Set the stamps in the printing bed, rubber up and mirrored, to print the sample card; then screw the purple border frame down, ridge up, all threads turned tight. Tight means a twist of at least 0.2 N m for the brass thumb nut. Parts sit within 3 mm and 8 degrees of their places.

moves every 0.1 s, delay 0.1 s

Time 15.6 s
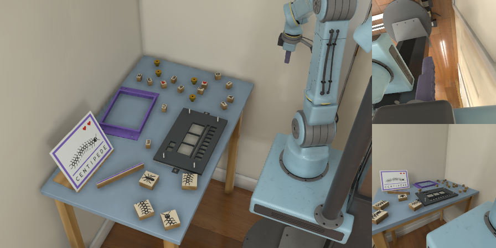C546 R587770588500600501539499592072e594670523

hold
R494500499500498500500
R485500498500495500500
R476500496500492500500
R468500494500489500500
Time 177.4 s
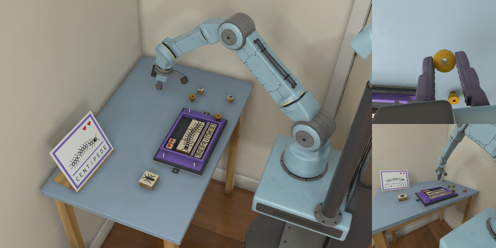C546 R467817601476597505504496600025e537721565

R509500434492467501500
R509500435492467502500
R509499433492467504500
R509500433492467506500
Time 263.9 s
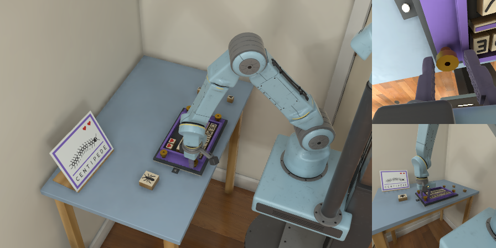C546 R501826510499600500533500594035e538702509

R508500500500446500500
R508500501500447500500
R507500503500447500500
R507500505500446500500
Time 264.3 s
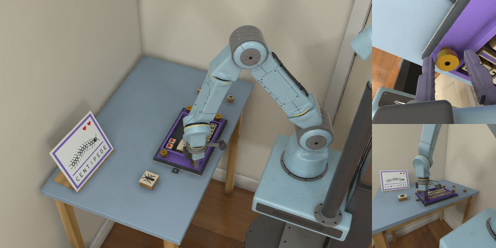C546 R504825510499600500454500589035e539701516

R506500505500447500500
R504500506500447500500
R503500507500446499500
R502500508500446499500
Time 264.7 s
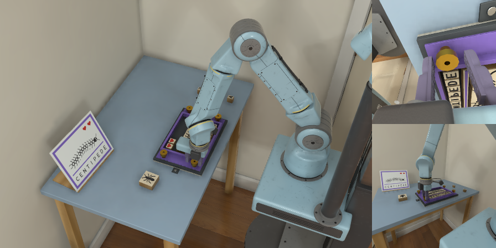C546 R506825512499600500404499528035e540701525

R499500508500446500500
R498500508500446500500
R497501506499451500500
R496501504499459500500
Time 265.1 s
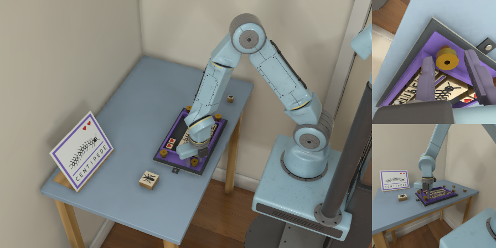C546 R506825516499600500413499450035e540703535

R496500501500474500500
R497500499500490500464
R498500499500499500500
hold
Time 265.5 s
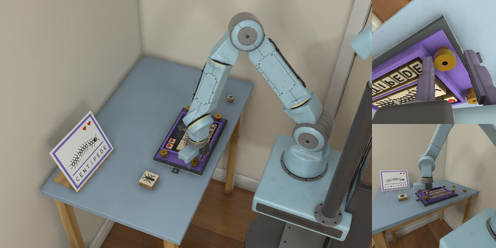C546 R504825516499600500433499426032e540705541

hold
hold
hold
R500500499500503500500
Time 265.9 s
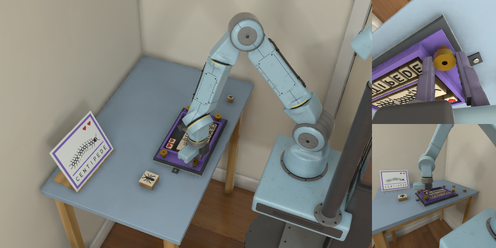C546 R504825516499600500433499426025e540705540

R501500498500521500500
R502500496500542500500
R502500494500554500500
R501500493500558500500
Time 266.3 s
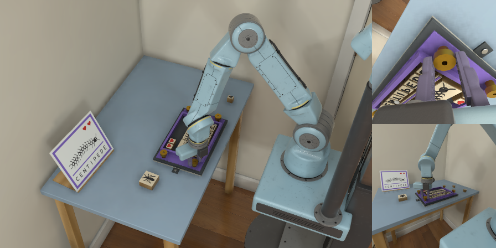C546 R505825515499600500409499460025e540704537

R499500493500558500500
R498500493500559500500
R496500494500559500500
R495500495500559501500
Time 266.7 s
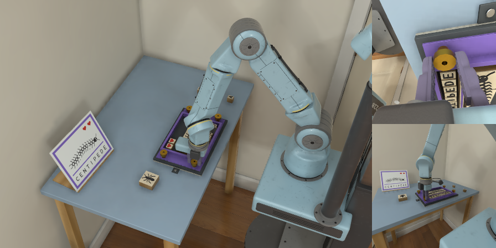C546 R505826512500600500410500544025e540702527

R494500496500558501500
R493500497500558500500
R492500499501559500500
R492500500501558501500
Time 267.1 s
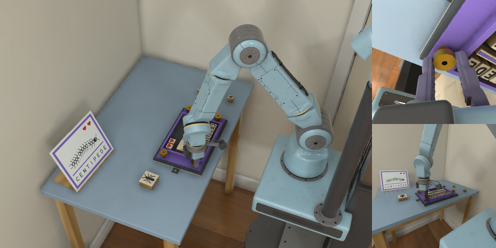C546 R503826510500600500476500597025e539701518

R492500502500559501500
R492500503500559501500
R493500505501558500500
R494500506501558500500
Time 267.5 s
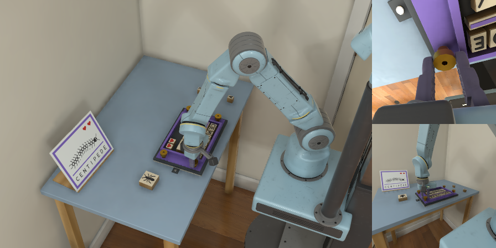C546 R501826511500600500559501581025e538702509

R495500507501559501500
R497500508501558501500
R498500508500558501500
R500500508500559501500
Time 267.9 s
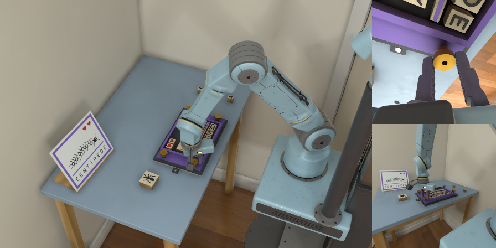C546 R499826513499600500600501507025e537704501

R502500508500559501500
R503500507500559500500
R504500506501559500500
R505500505501557500500
